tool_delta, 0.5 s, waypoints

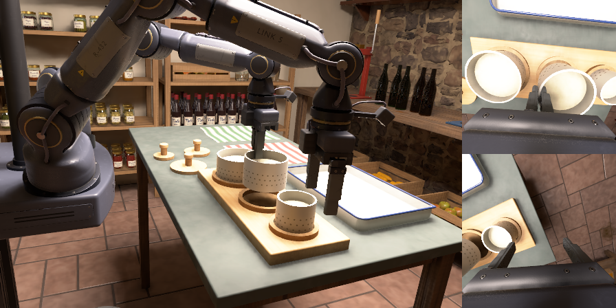R 170 254 587, 0 100 0, 8 0 -100, 98. L 80 279 886, 0 100 0, 38 1 -92, 5. Base. Camera 417, 1 31 95, 100 -5 0

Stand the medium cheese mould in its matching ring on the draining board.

R500499499500500499500 L501507516499500500495 B500500500
